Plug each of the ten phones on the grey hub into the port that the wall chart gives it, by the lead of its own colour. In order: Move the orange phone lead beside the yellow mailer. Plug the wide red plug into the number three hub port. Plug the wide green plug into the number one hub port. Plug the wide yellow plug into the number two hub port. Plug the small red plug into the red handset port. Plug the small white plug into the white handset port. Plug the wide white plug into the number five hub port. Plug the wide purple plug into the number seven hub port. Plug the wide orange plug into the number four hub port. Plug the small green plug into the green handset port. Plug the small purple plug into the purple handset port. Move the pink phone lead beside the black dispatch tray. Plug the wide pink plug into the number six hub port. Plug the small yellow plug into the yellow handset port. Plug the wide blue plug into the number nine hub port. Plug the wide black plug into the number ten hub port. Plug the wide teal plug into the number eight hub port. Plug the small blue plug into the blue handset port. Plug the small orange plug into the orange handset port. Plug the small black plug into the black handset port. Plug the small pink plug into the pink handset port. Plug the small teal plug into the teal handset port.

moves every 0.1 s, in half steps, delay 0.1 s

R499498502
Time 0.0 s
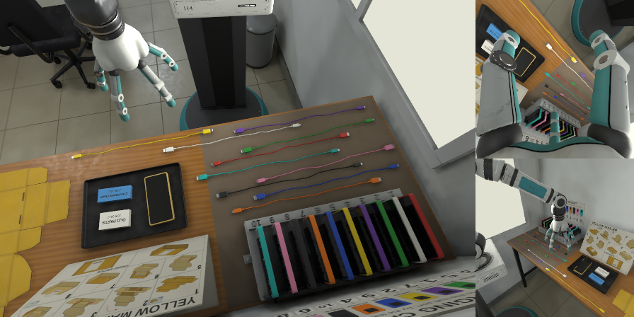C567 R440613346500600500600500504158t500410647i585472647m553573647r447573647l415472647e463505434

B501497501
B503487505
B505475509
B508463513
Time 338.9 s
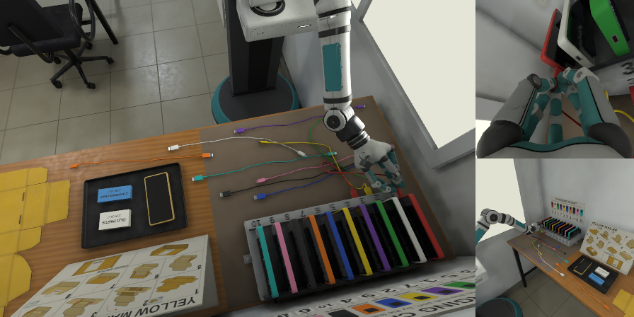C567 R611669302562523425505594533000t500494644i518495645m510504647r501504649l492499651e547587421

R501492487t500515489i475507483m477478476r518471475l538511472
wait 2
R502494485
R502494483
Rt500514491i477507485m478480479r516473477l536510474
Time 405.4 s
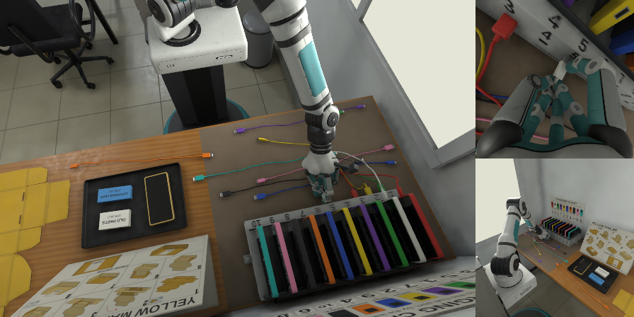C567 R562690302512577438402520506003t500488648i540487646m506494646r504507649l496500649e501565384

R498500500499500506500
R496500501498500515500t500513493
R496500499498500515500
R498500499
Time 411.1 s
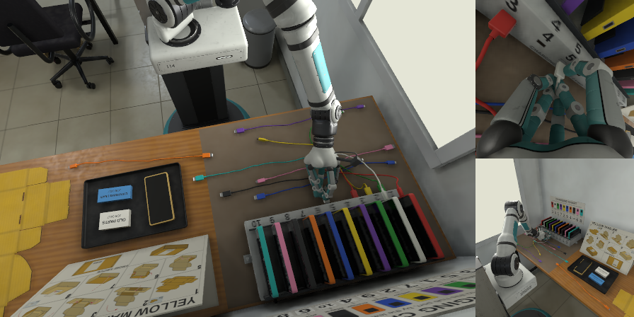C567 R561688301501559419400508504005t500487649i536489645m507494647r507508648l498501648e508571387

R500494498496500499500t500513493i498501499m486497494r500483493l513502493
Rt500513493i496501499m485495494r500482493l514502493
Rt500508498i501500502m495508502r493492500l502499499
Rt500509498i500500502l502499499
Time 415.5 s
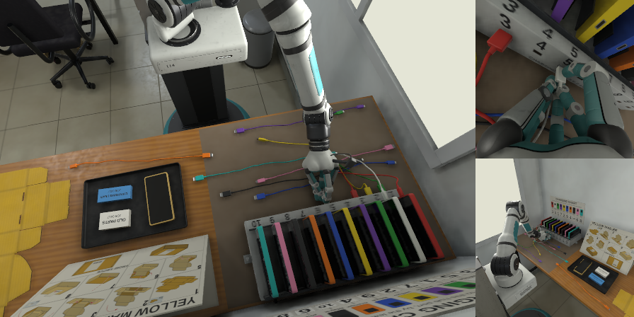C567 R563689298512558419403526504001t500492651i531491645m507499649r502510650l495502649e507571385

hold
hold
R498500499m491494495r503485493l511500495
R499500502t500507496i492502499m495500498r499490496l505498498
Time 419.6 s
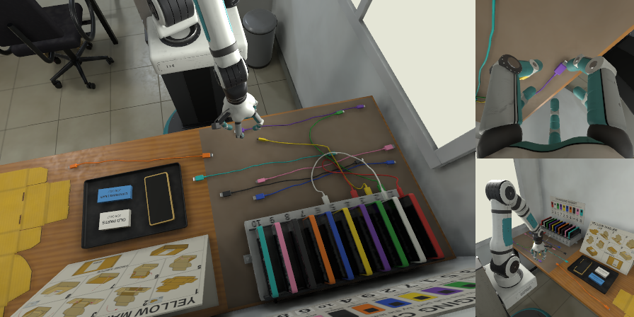C567 R499680359512599503510496599073t500455646i542486647m526536646r474536647l457486646e461534407

R498498500
hold
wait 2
R509512504500502500500
R522524507
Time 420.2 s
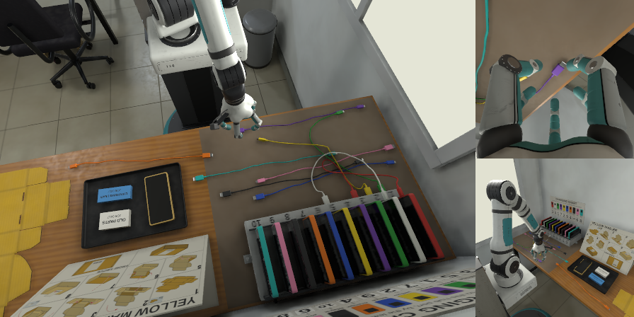C567 R499680359512599503510496599073t500455646i542486647m526536646r474536647l457486646e461534407

R523524509500502498500
R516518506
R505520505
R500522502
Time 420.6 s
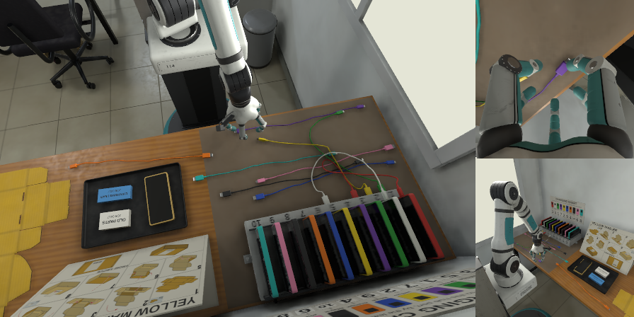C567 R504686361512599502511496599073t500455646i542486647m526536646r474536647l457486646e466537402

R499520502
R498516500500500500500
hold
Ri502499502
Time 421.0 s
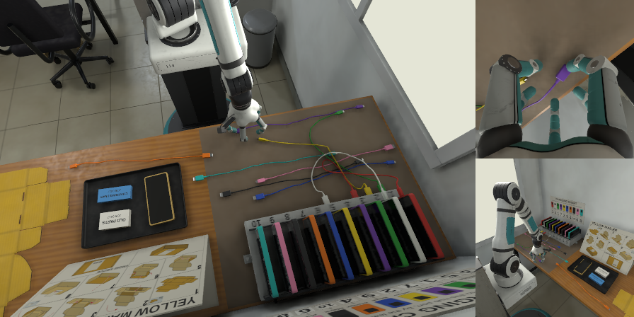C567 R504689361511599502511497599073t500455646i541487644m526536646r474536647l457486646e468538400

R500510502
Ri503499503
Rt500501500i502499503m499499500r501498500l501501500
R501510504501500498500t500504500i499500503m497496500r503495500l504502500
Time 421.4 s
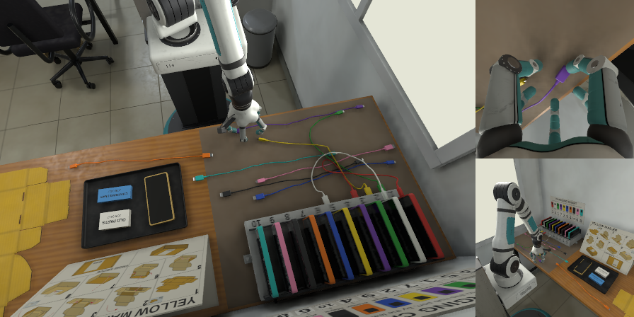C567 R504689360510599502511497599073t500455646i541487644m526536646r474536647l457486646e468538400

R503510503
R503510503500500500500t500504500m497496500r503496499l504501500
R503510503500500500500t500504500i499500502m497496500r504496500l504501500
R503512503502498500500t500504500i498500502m497496500r503496500l504501500
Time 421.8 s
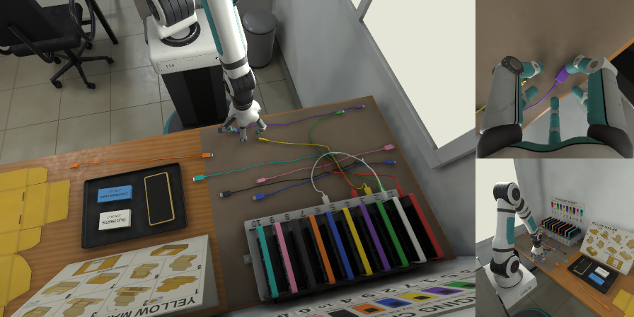C567 R504689361507600501511498599063t500460646i540487645m523532646r477531647l461488646e469538400

R503512503502498500500t500504500m497496500r503496500l504501500
R503512503500500500500t500504500m497496500r503496500l504501500
Rt500504500m497496500r503496500l504501500
R503512503500500498500t500504500m497496500r503496500l504501500
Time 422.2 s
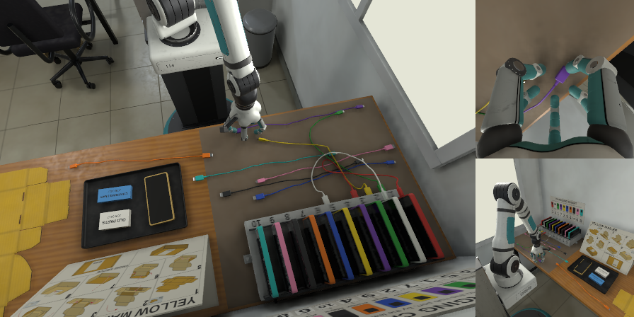C567 R504689361504600501511499599054t500464646i540487645m520528646r480527647l465489646e470538400

R503512503500498500500t500504500m497496500r503496500l504501500
R503512503502498500500t500504500i503499502m497496500r503496500l504501500
R502512501502500500500t500504500m497496500r503496500l504502500
R500512502500500500500t500504500m497496500r503496500l504502500
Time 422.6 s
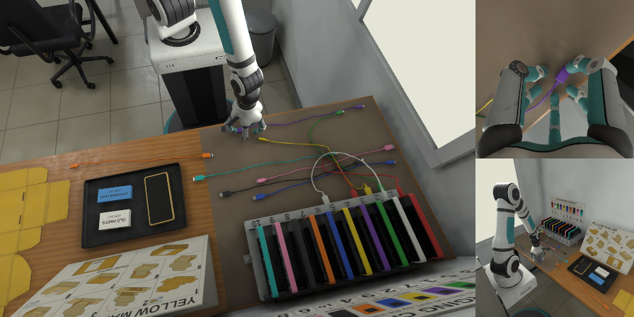C567 R504690361501600500510500599042t500470646i541487645m517523647r484522647l470490646e471539400

R501512504t500504500m497496500r503496500l504502500
R501512504500498500500t500504500i503498502m497496500r503496500l504501500
Rt500504500m497496500r503495500l504501500
R499510502501500498500t500504500m497496500r503495500l505501500
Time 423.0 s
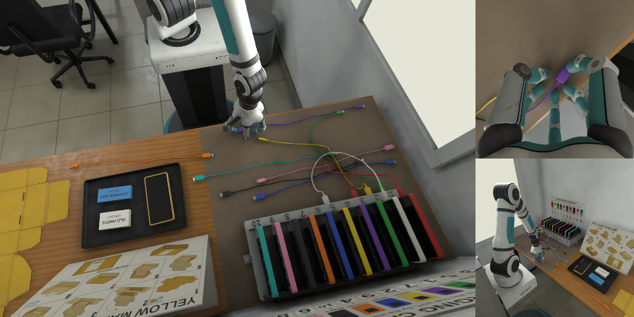C567 R504690361498600499510501600032t500474646i542487644m514519647r487518647l474492646e472539400

Rt500504500i503499502m497496500r503495500
Rt500504501m497496500r504495500l505501500
Rt500504501m497495500r504495500l505502500
Rt500505500m497495500r504495500l505502500
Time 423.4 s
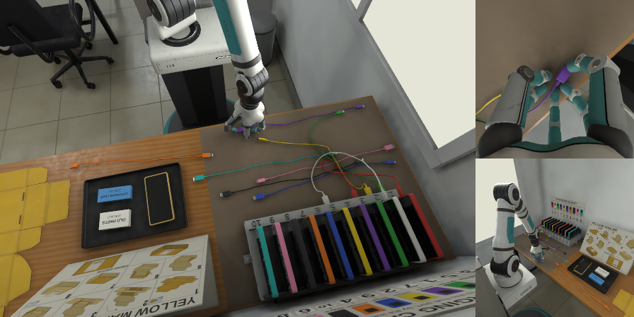C567 R504690361497600499510501600020t500479647i543486644m510514647r491512647l479493647e473539399

Rt500506500m497495500r504495500l505502500
Rt500506500m496495500r504495500l505502500
Rt500506500i502499503m496495500r504495502l505502500
Rt500506499i502499502m495495499r505494501l505502499
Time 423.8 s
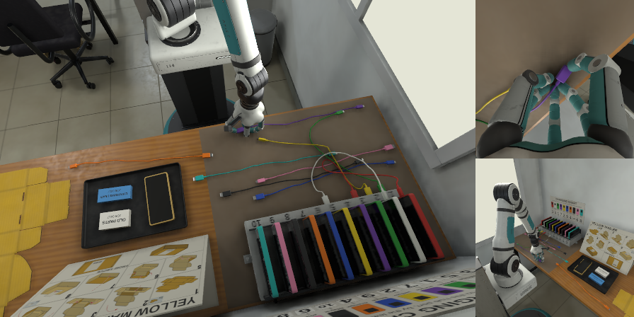C567 R504690361497600499510501600008t500486647i544486645m508509648r494507647l485495647e473539400

Rt500506500m494494501r505494500l506502500
Rt500506499m493493499l506502499
Rt500501499m492494498r501500499l506502499
Rm494494497l509503500
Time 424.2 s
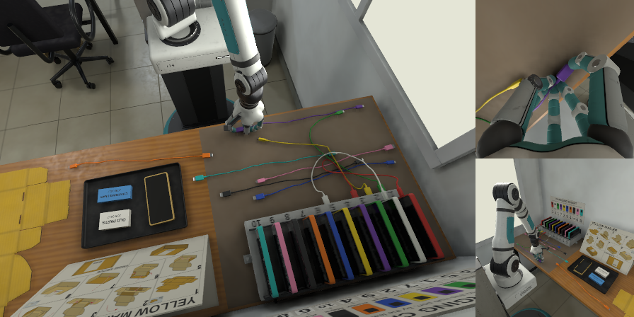C567 R504690361498600500510500600000t500490648i546485647m506505650r495503650l487495649e472539400

R497512497m496498498l510504500
R497510497t500501499l511505498
Rm495497498r502498499
R496508499t500504497i495502499m491492494r505493496l510504493
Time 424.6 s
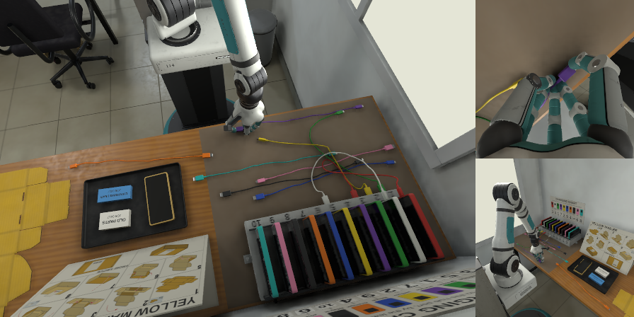C567 R505689361499600500510500600002t500489647i546485647m508506651r497505650l491496651e472539400

R496500501500500508500t500507496i491503498m489489492r507490494l513505491
R498488500498500515500m489489493
R500476500496500516500m488490492r507490493l514506491
R500470502494500516500t500504498i497501500m489492494r506492495l512505493
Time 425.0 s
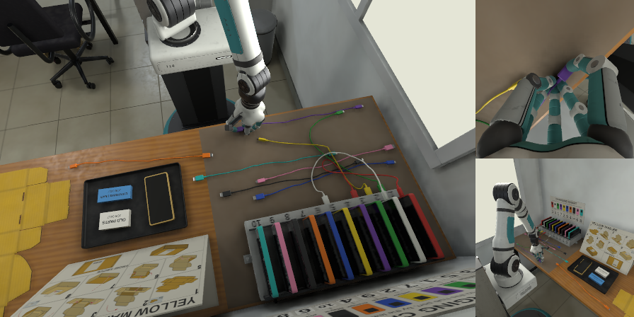C567 R505689361493600499510501600000t500490646i542486646m508504651r497504650l490496650e473539401

R500470502496500517500i499501500m490493495r505493496l511505494
R500472502496500516500m490494495
R498484500496500509500
R498494500i498501500
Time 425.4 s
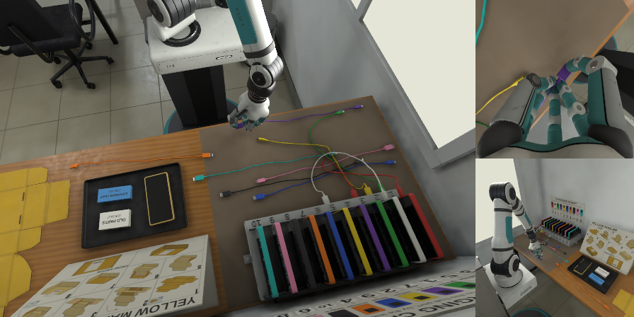C567 R505682361481598495509507599000t500490646i541486646m508503650r497504650l490496650e473538405

Rt500505498i497501500m489493495r506491495l513505493
Rt500506497i496502499m489493494r507490494l514506492
Ri495502499l515506492
Rt500507497m488492493r508489493
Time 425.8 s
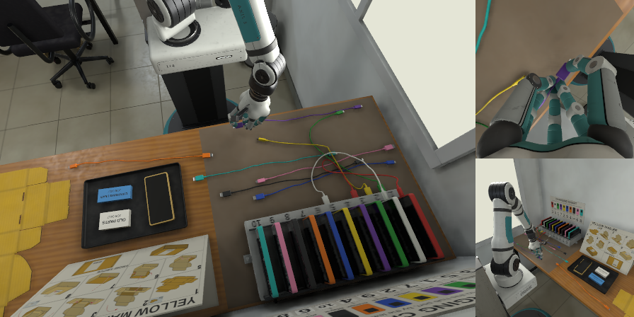C567 R505682361480598495509507599000t500490646i541486646m508502650r497504650l490496650e473538405

R498500500
Rt500506497
R498500500t500506497l516506493
hold
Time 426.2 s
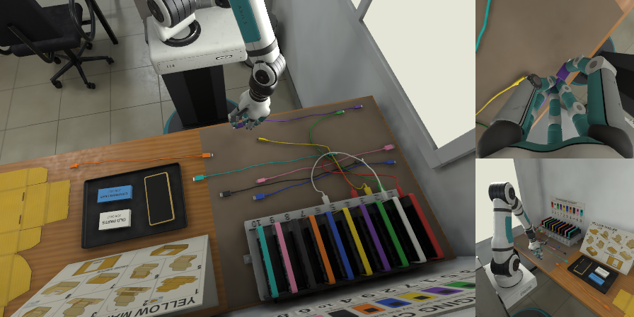C567 R505682361480598495509507599000t500491646i541486646m508502650r498504650l491496650e473538404

hold
hold
R477492499501500504500
R455482495500502508500
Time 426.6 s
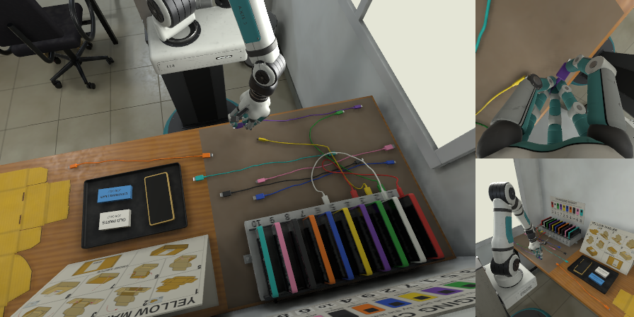C567 R504682361480598495509507599000t500491646i541486646m508502650r498504650l491496651e473538405

R436474491499504511500
R421470491497504513500
R417466488497504513500t500506497i494502499m487491493r508488493l516507492
R418462485498502515500t500507496i493503498m486490492r509487492l518507490
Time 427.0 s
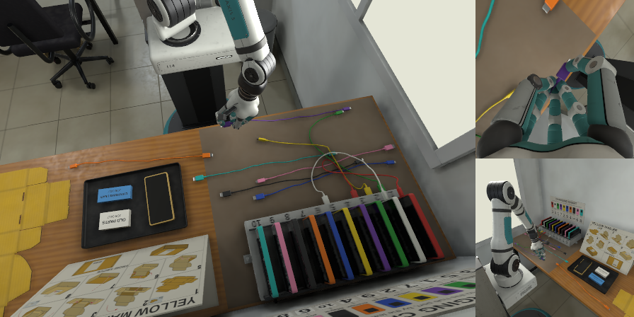C567 R489676359472596495511509599000t500491646i541486646m508502650r498504650l491496651e465535408

R421458482496494516500t500508496i492503498m485488491r510485491l519508490
R425456479496486516500t500509495i491504497m485488490l520508489
R426454477494484518500
R426454475494482518500
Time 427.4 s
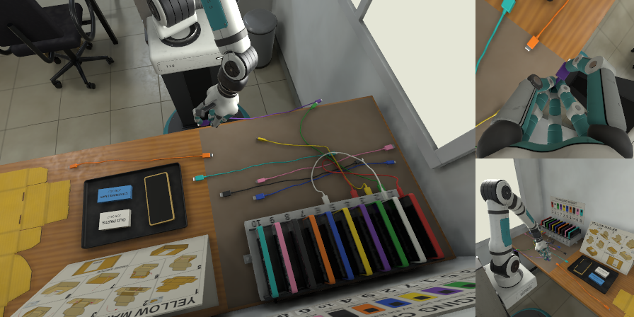C567 R473667354462592490504512599000t500491646i541486646m508501650r498504649l492496651e456532415

R432456476496482516500
R439460478495484514500
R453468483497488511500
R464476486498492509500
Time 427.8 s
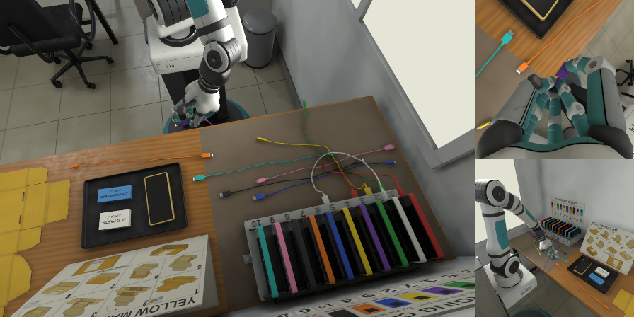C567 R459658349455587482491515598000t500491646i541486646m508501650r498504649l491496651e451531422

R470480489498492507500t500507496i493503498m486491492r508487492l518507490
R475482492498494507500t500506497i495503499m487493494r507489494l516506492
R483490496
Rr507489493
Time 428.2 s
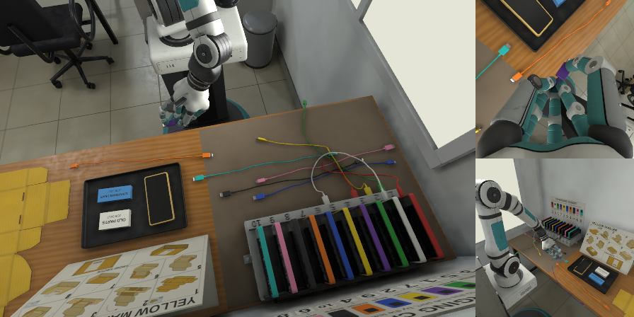C567 R453654347451585479486516598000t500491646i541486646m508501650r498504649l491496652e449530425

hold
Rm487492493
hold
hold
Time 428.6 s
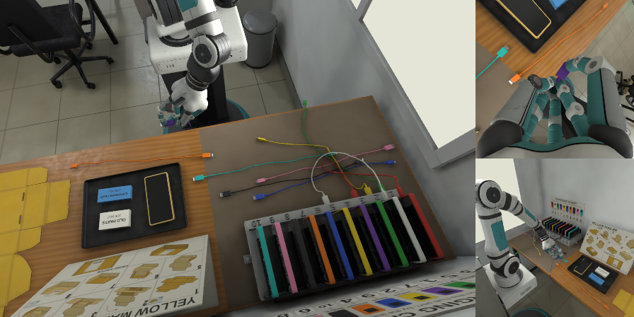C567 R452654347451585479486516598000t500491646i541486646m508501649r498505650l491497651e449530425

hold
hold
hold
hold
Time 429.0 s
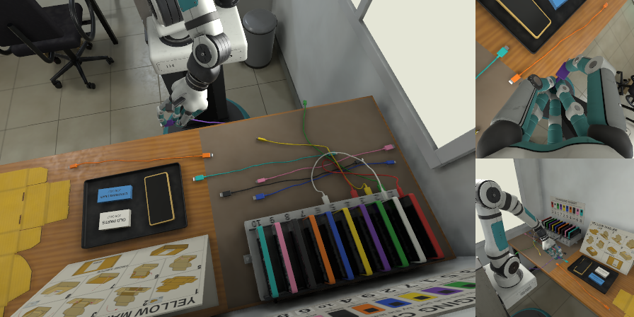C567 R452654347451585479486516598000t500491646i541486646m508500649r498505650l491497651e449530425

hold
hold
hold
hold
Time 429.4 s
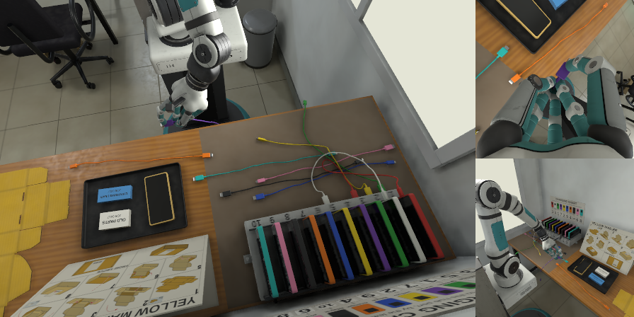C567 R452654347451585479486516598000t500491646i541486646m508500649r498505650l491497651e449530425

hold
hold
hold
hold
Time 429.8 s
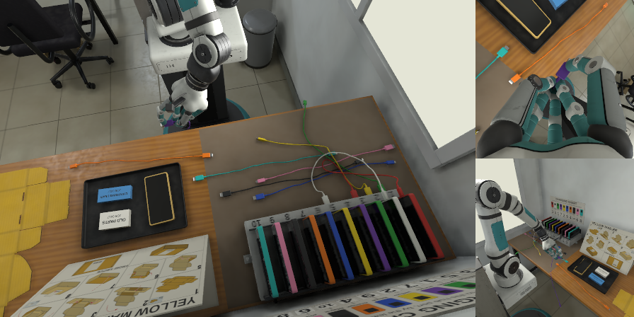C567 R452654347451585479486516598000t500491646i541486646m508500649r498505650l491497651e449530425

hold
hold
hold
hold
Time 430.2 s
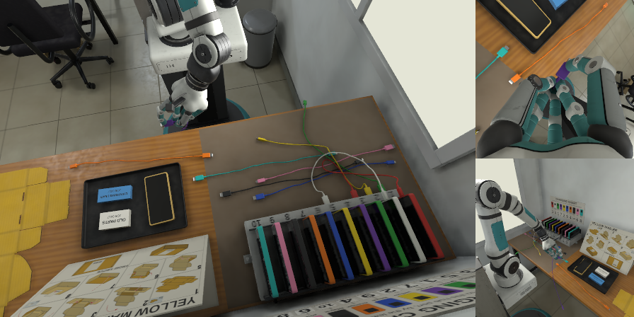C567 R452654347451585479486516598000t500491646i541486646m508500649r498505650l491497651e449530425

hold
hold
hold
hold
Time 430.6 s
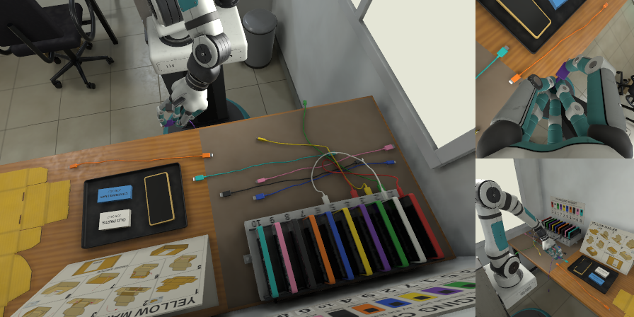C567 R452654347451585479486516598000t500491646i541486646m508500649r498505650l491497651e449530425

hold
hold
hold
hold
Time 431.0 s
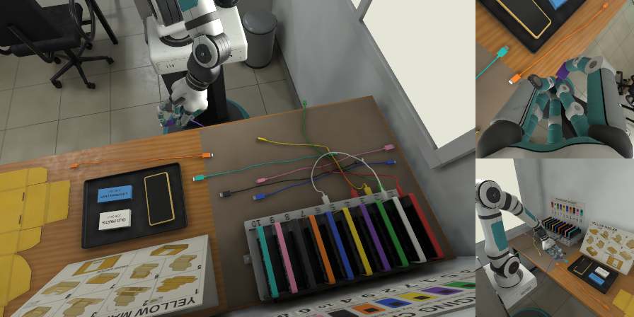C567 R452654347451585479486516598000t500491646i541486646m508500649r498505650l491497651e449530425

hold
hold
hold
hold
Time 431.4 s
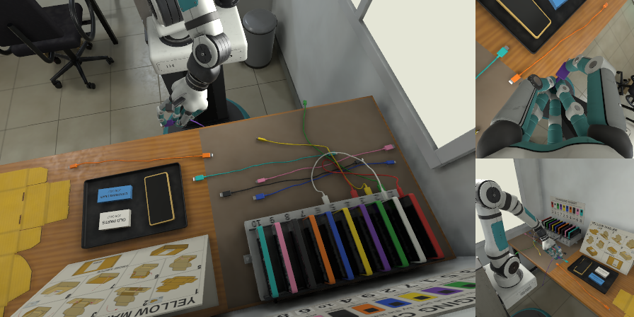C567 R452654347451585479486516598000t500491646i541486646m508500649r498505650l491497651e449530425

hold
hold
hold
hold
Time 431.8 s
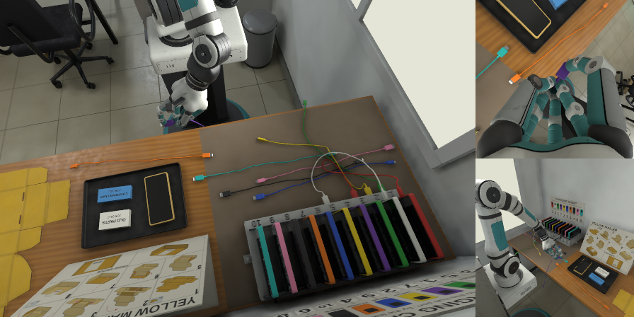C567 R452654347451585479486516598000t500491646i541486646m508500649r498505650l491497651e449530425

hold
hold
hold
hold
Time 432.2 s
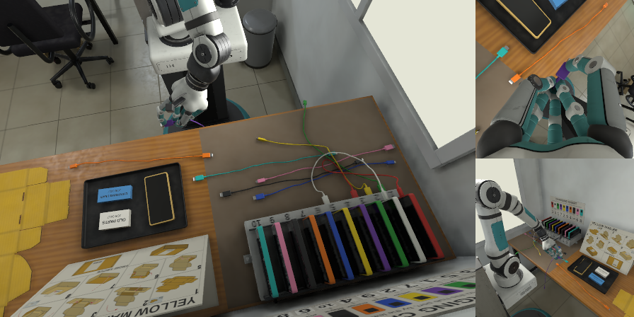C567 R452654347451585479486516598000t500491646i541486646m508500649r498505650l491497651e449530425

hold
hold
hold
hold
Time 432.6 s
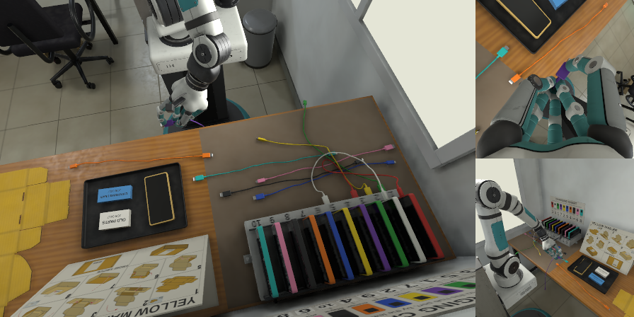C567 R452654347451585479486516598000t500491646i541486646m508500649r498505650l491497651e449530425

hold
hold
hold
hold
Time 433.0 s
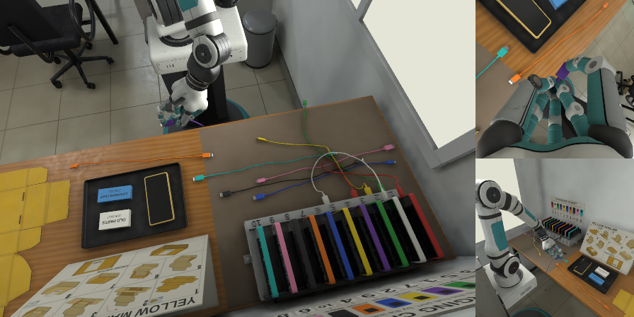C567 R452654347451585479486516598000t500491646i541486646m508500649r498505650l491497651e449530425

hold
hold
hold
hold
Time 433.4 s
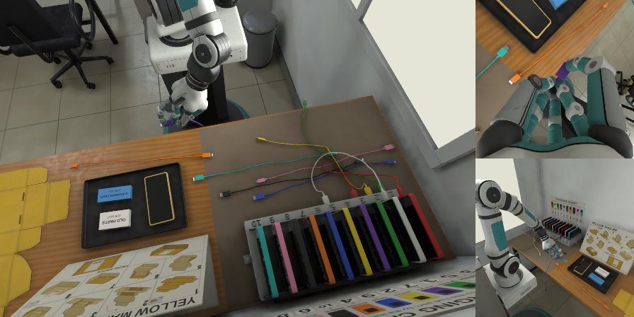C567 R452654347451585479486516598000t500491646i541486646m508500649r498505650l491497651e449530425

hold
hold
hold
hold
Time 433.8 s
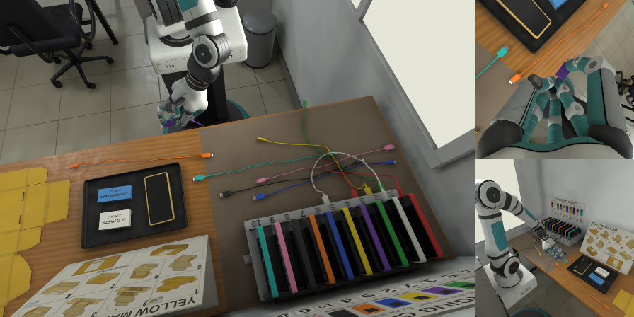C567 R452654347451585479486516598000t500491646i541486646m508500649r498505650l491497651e449530425

hold
hold
hold
hold
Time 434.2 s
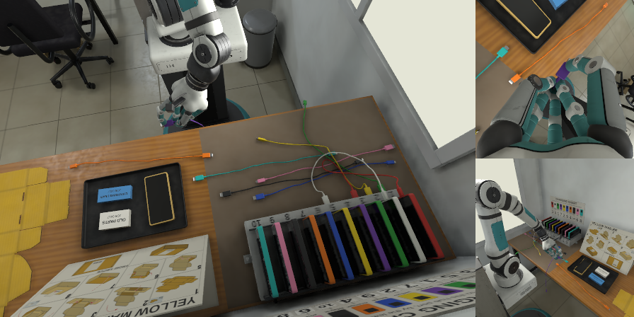C567 R452654347451585479486516598000t500491646i541486646m508500649r498505650l491497651e449530425

hold
hold
hold
hold
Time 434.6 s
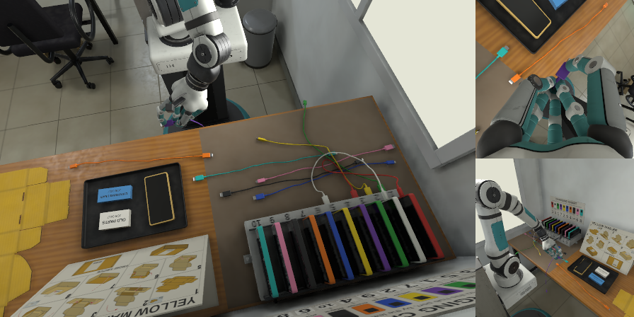C567 R452654347451585479486516598000t500491646i541486646m508500649r498505650l491497651e449530425

hold
hold
hold
hold
